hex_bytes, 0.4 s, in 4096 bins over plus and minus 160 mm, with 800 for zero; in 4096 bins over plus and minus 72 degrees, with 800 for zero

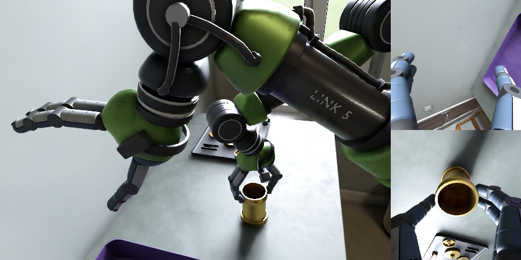R 94 503 498, -3 100 0, -99 -3 -17, 59, tips 0 -38 144, 12 39 147, -12 38 147. L -171 189 261, -88 46 15, 45 89 -8, 126, tips 0 75 145, 12 -74 147, -12 -74 147. Base. Camera 598, -6 51 86, 99 12 0

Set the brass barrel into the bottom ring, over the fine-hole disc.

8168068018027EFD5DA64800800800800800800800800800800800800800800800000800800800800800800800800800800800800
